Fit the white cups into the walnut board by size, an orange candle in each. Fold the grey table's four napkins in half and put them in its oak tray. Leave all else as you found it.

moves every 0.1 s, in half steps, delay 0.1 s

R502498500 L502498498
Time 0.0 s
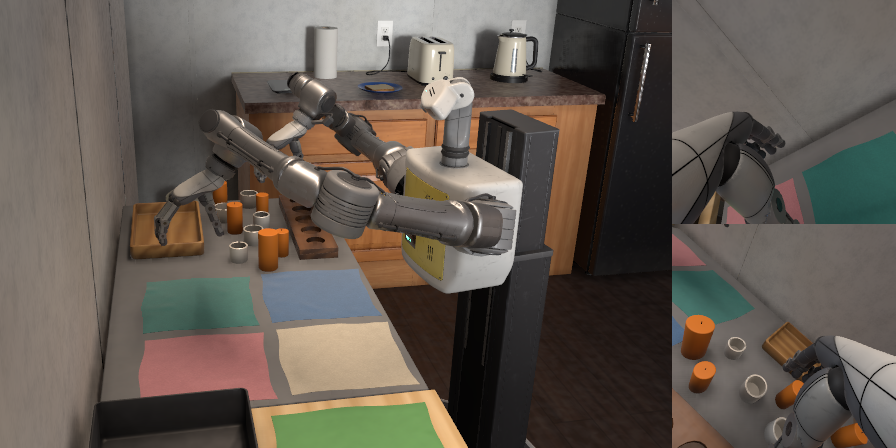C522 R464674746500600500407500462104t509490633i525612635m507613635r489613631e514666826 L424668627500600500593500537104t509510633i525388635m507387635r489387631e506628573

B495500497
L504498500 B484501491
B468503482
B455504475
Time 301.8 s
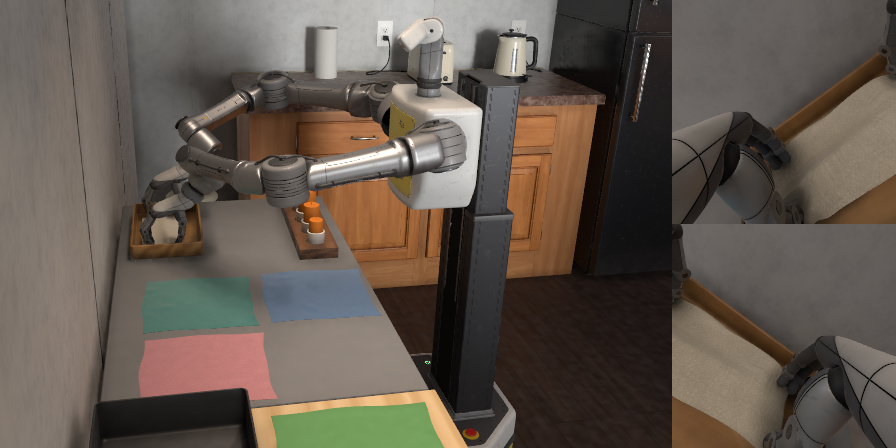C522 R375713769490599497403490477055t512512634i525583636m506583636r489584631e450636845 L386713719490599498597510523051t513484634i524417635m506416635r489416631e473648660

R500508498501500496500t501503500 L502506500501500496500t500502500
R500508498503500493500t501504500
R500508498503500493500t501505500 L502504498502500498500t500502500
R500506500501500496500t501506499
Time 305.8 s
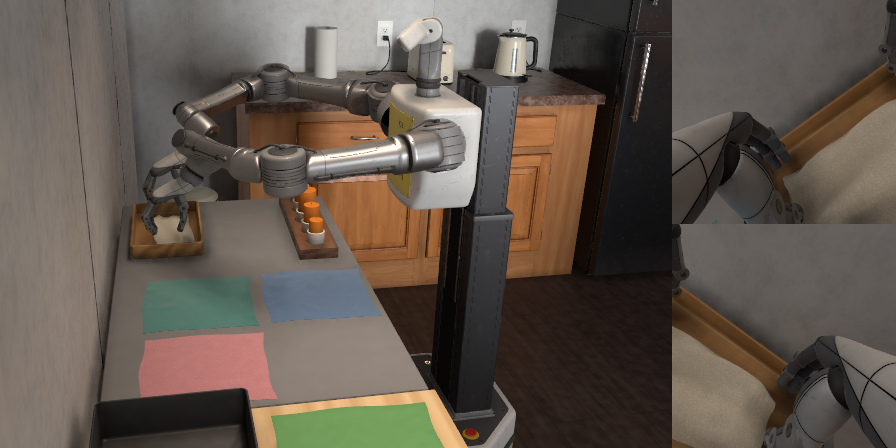C522 R377703769497600499403497477050t513517634i524583636m506584635r489584631e451630846 L389703719497600499597503523050t513482634i524417635m506416635r489416631e473641659

hold
R506502499
R508506500
R513512502
R517516503
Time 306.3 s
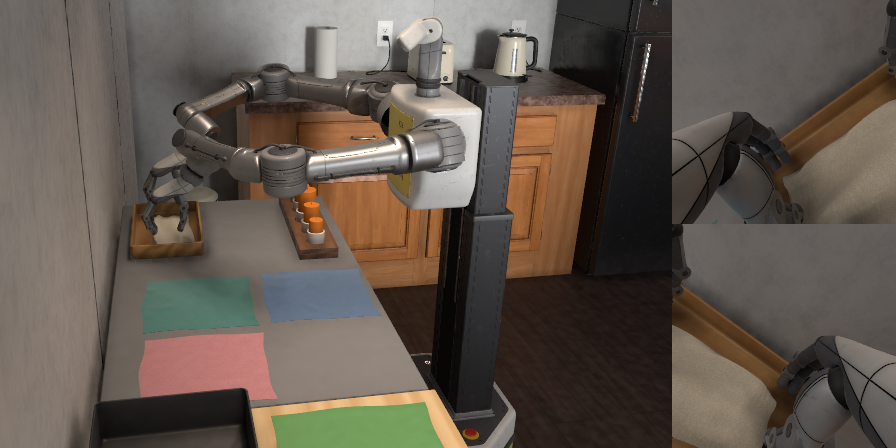C522 R377704769497600499403497477050t513517634i524583636m506584635r489584631e451631846 L389703719497600499597503523050t513482634i524417635m506416635r489416631e473641659

R519520503
R517520503502500498500
R515522501
R510522500
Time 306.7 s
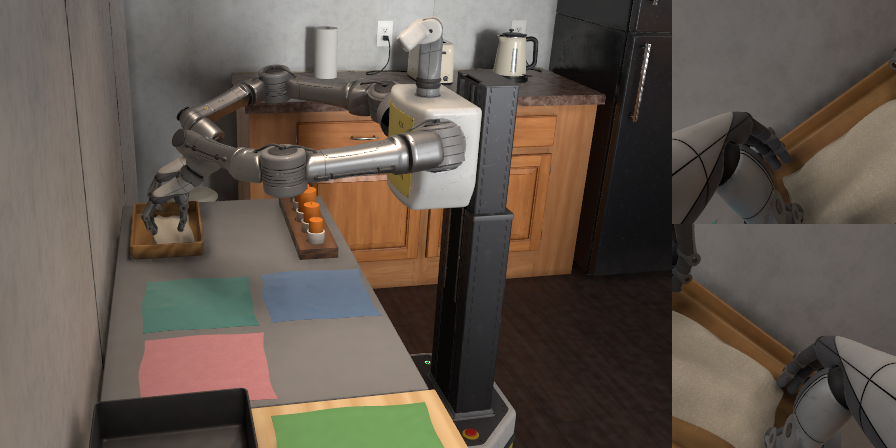C522 R381708770498600499403498477050t513517634i524583636m506584635r489584631e451632847 L389703719497600499597503523050t513482634i524417635m506416635r489416631e473641659

R506518499
R502512500
hold
hold
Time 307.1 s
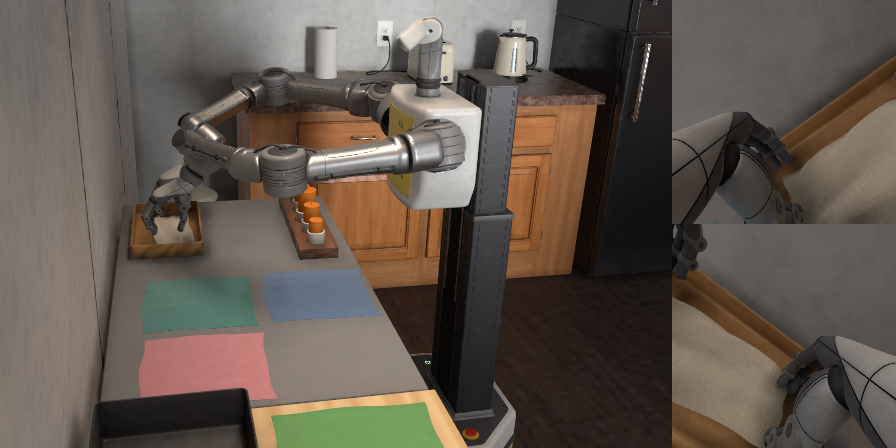C522 R381712770498600500403498477050t513517634i524583636m506584635r489584631e451634847 L389703719497600499597503523050t513482634i524417635m506416635r489416631e473641659

hold
R504500497
R504502499
R504504499
R502506500
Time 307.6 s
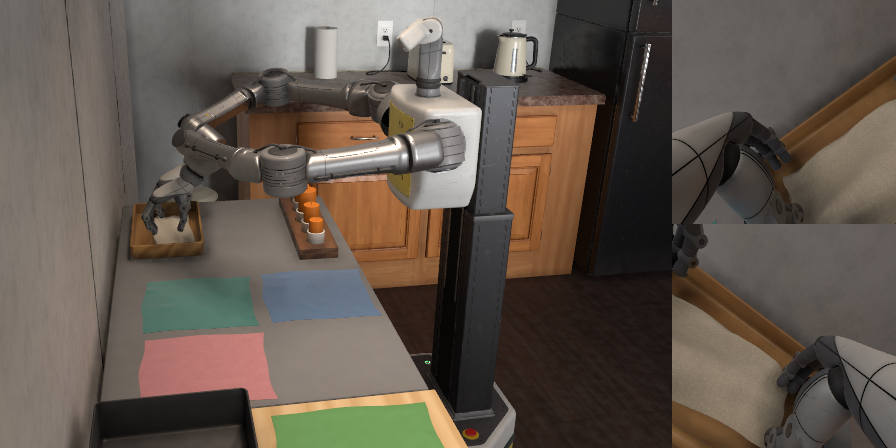C522 R381713770498600500403498477050t513517634i524583636m506584635r489584631e451634847 L389703719497600499597503523050t513482634i524417635m506416635r489416631e473641659

R502506498
R502504498
hold
R500502498
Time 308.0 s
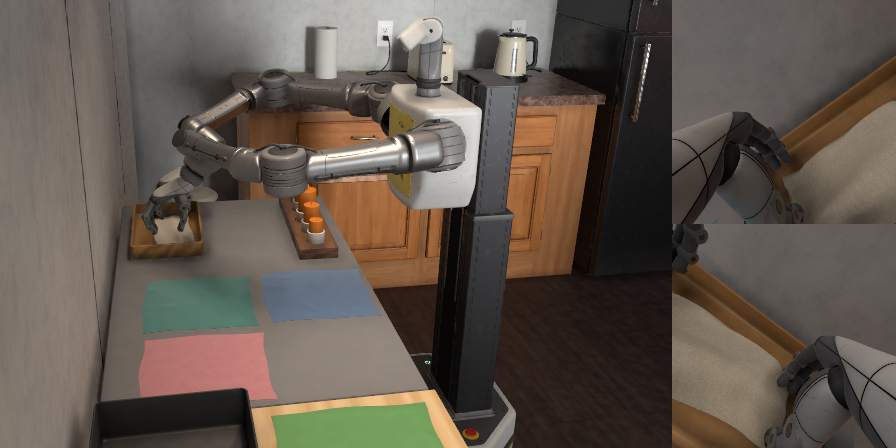C522 R381714770498600500403498477050t513517634i524583635m506584635r489584631e451635847 L389703719497600499597503523050t513482634i524417635m506416635r489416631e473641659

R495502497t500501500i501501500
R491502496i501501500
R487502496m501500500
R485502495
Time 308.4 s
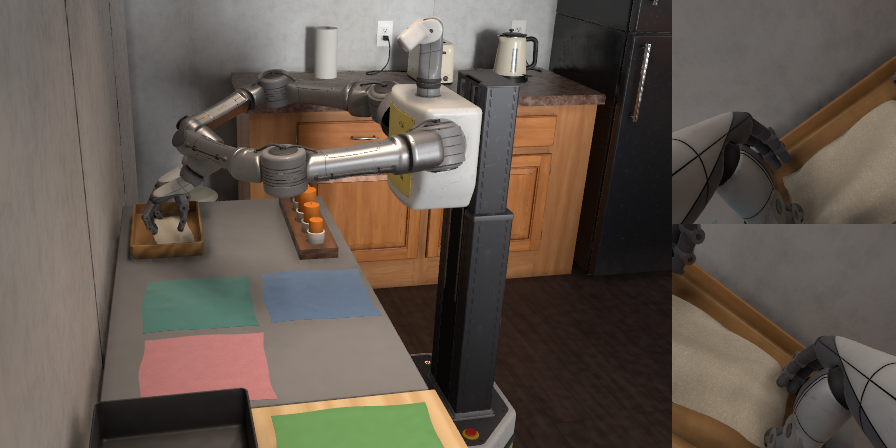C522 R380714770498600500403498477050t513517634i525583635m506584635r489584631e451635846 L389703719497600499597503523050t513482634i524417635m506416635r489416631e473641659

R485502495
R485502495i500502500
R485502495m499500500
R485502495
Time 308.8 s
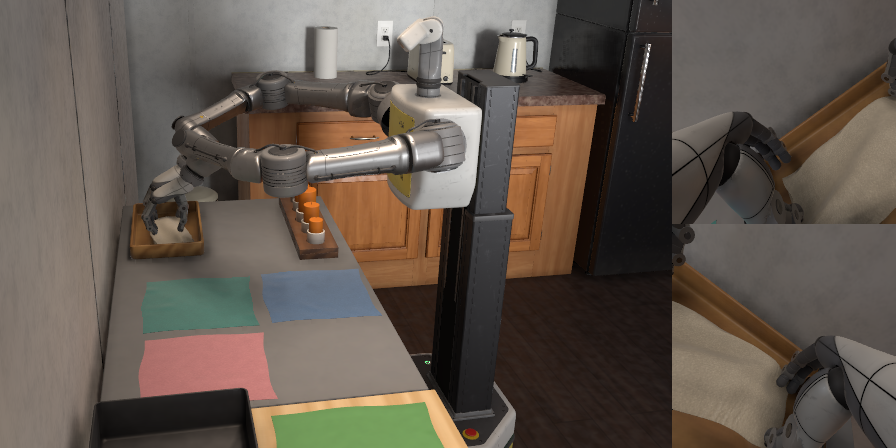C522 R376714769498600500403498477050t513517634i525583635m507583635r489584631e450636844 L389703719497600499597503523050t513482634i524417635m506416635r489416631e473641659

R485502495t500502499
R485502497
R487502496t500502500
R489502496
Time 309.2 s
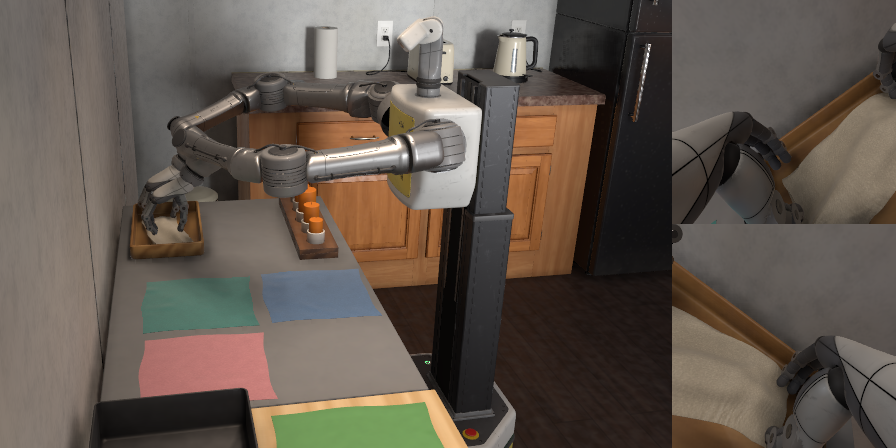C522 R373714769498600500403498477049t513519634i525583635m506583635r489584631e449637842 L389703719497600499597503523050t513482634i524417635m506416635r489416631e473641659

R493502495t500499501i500503501m500501501
R495502497
hold
hold
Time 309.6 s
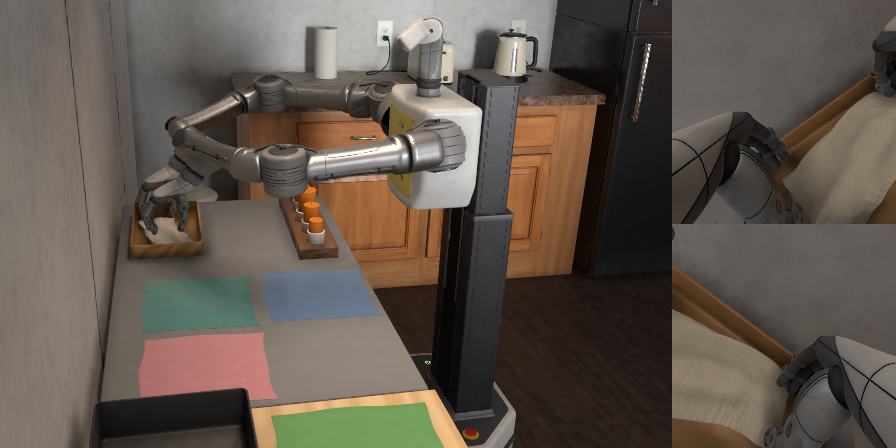C522 R371714768498600500403498477051t513517634i525584636m506584636r489584631e448637840 L389703719497600499597503523050t513482634i524417635m506416635r489416631e473641659

hold
R504502499499500504500
R504500501498500511500m500501500
R506500501497500515500i500501500
R506498501495502519500t500502499i500499499m500500499
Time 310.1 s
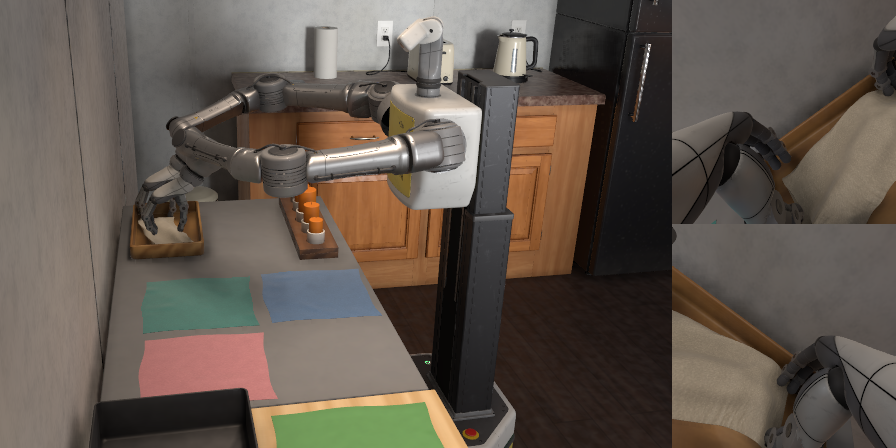C522 R371714768496600499403496477051t513517634i525585636m506584636r489584631e448637841 L389703719497600499597503523050t513482634i524417635m506416635r489416631e473641659

R506498501494502523500
R506498501494500523500i500499500m500499500
R506500499495500519500
R506500499497500515500
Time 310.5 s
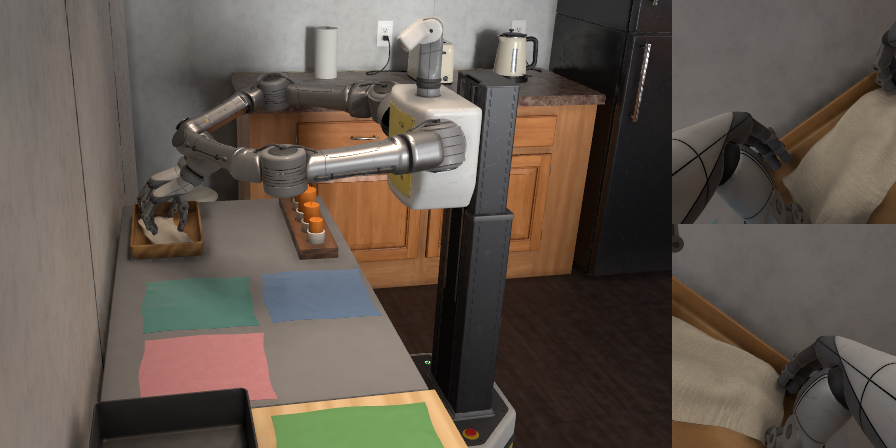C522 R371712768481598495404480478050t513519633i525584635m506584635r489584631e450638845 L389703719497600499597503523050t513482634i524417635m506416635r489416631e473641659

R506502499
R506502499t500500501
R508502500t500499501
R513502502
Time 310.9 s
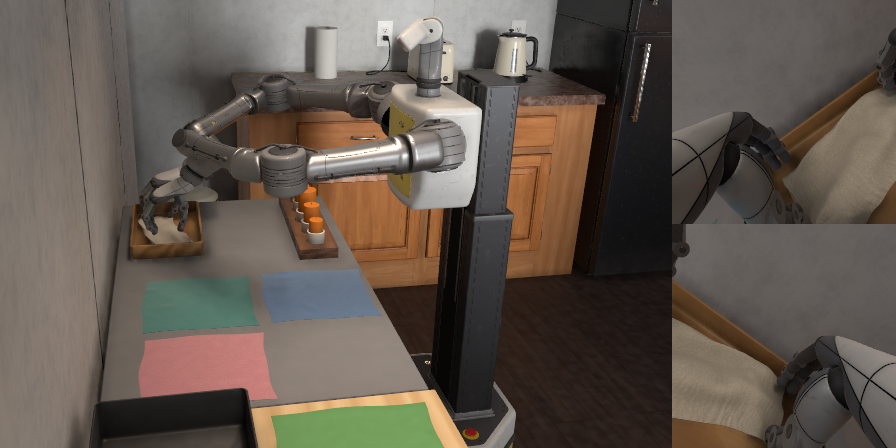C522 R372712768475597494406474478048t514520633i525584636m506584636r489584631e451639847 L389703719497600499597503523050t513482634i524417635m506416635r489416631e473641659

R517502503t499496501
R521502502
R521502504t499494501
R521502504t499493501
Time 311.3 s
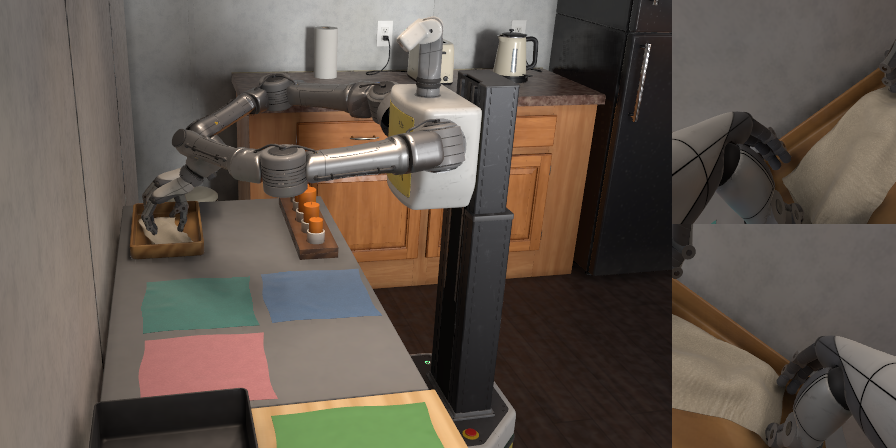C522 R375712769475597494406474478046t514522634i525584636m506584636r489584631e452639849 L389703719497600499597503523050t513482634i524417635m506416635r489416631e473641659

R521502504t499492500
R523504504t499492500
R523504504t499492500
R523504504
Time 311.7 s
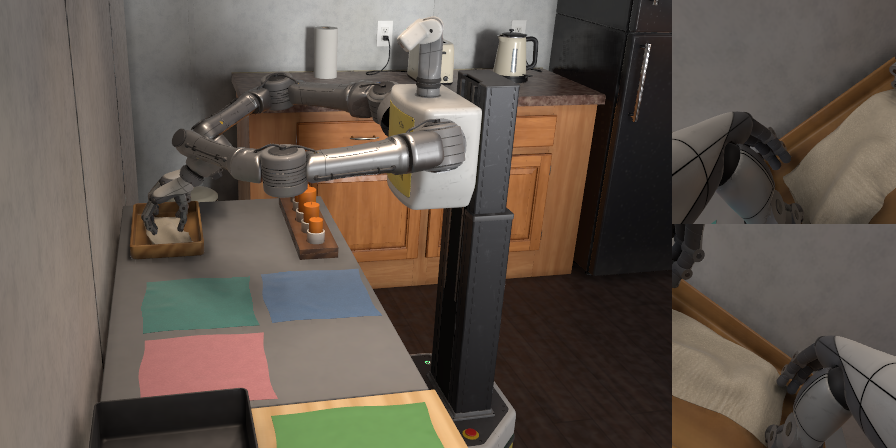C522 R378712770475597494406474479048t514520634i525584636m506584636r489584631e453638851 L389703719497600499597503523050t513482634i524417635m506416635r489416631e473641659

R521504504
R521504504t499492501
R517504505
R517504503t499492500
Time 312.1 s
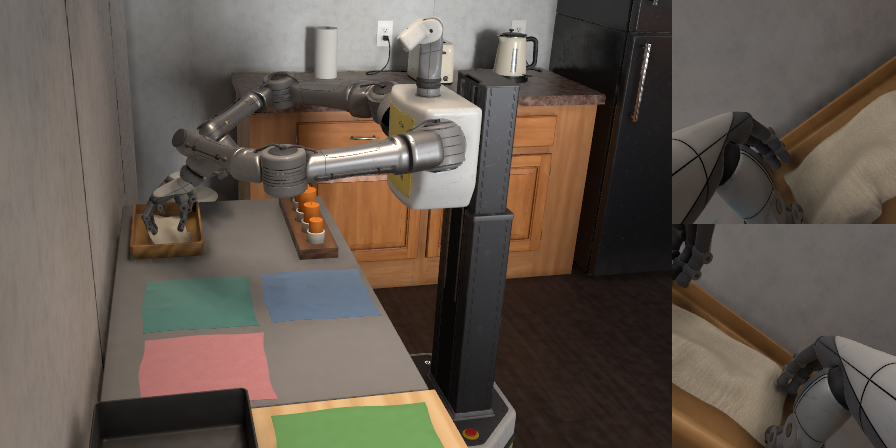C522 R382712770475597494406474478049t513519634i525584636m506584636r489584631e455638853 L389703719497600499597503523050t513482634i524417635m506416635r489416631e473641659

R513504502
R510506500
R506504501t499493500
hold
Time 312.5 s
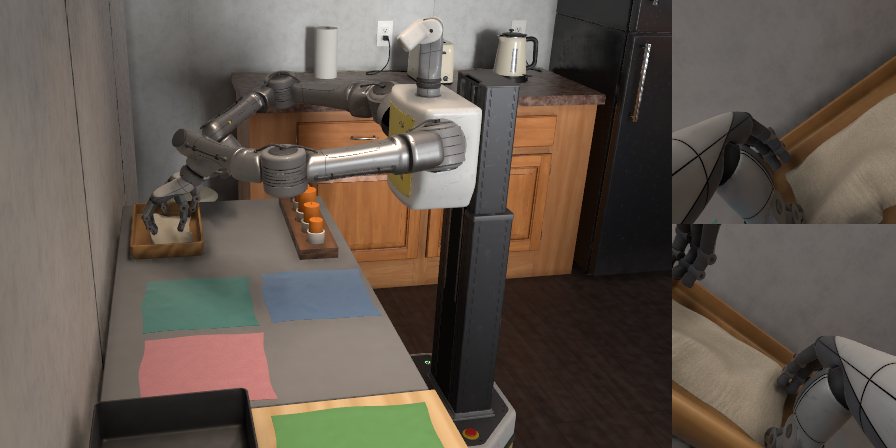C522 R384712771475597494406474478050t513518634i525584636m506584636r489584631e455638854 L389703719497600499597503523050t513482634i524417635m506416635r489416631e473641659

hold
R504502499
R504498499
R502492500500500500500t499493501
R500486498502500498500
R498478498501500496500
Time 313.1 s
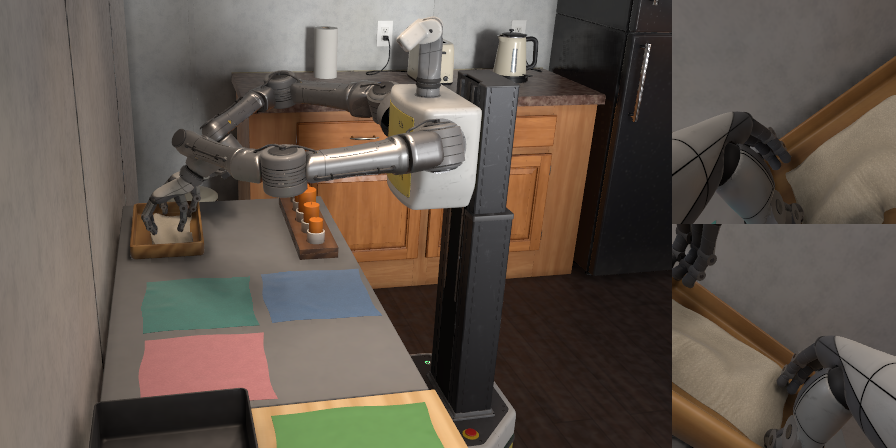C522 R384711771475597494406474478054t513514634i525584636m506584636r489584631e455637854 L389703719497600499597503523050t513482634i524417635m506416635r489416631e473641659

R497472496501498496500t500503500
R491474496501498496500t501506500
R487480494503500493500
R486486492502500491500t501504500
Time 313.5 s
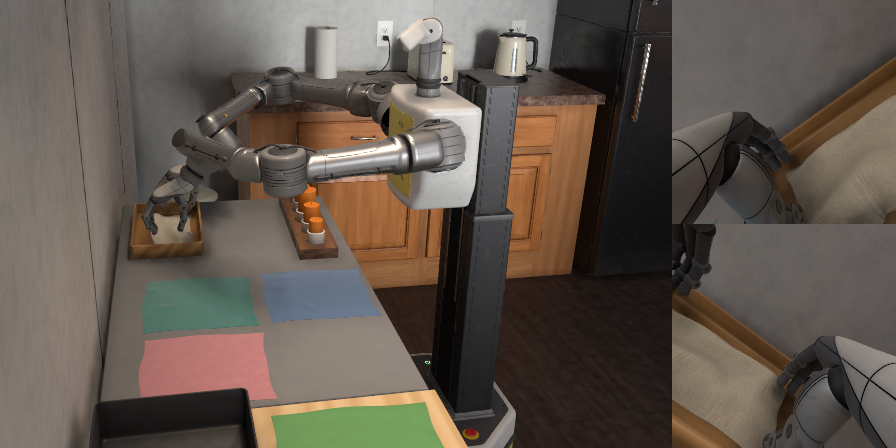C522 R383707771478598495405478477054t513514635i525584636m506584636r489584631e455634854 L389703719497600499597503523050t513482634i524417635m506416635r489416631e473641659

R484490493502500489500
R484492493502500489500e485490472
R484492491502500491500
R484494491502500491500
